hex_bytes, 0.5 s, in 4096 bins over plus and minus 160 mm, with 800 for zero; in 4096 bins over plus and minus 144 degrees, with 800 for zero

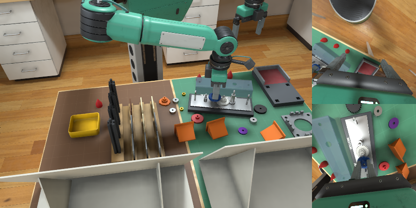R 184 611 699, 0 100 0, -17 0 -99, 18. L 339 520 944, 0 100 0, 90 0 43, 110. Camera 673, -3 68 73, 100 5 0

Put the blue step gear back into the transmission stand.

8007FF86B800800800FFF800800800800800800000
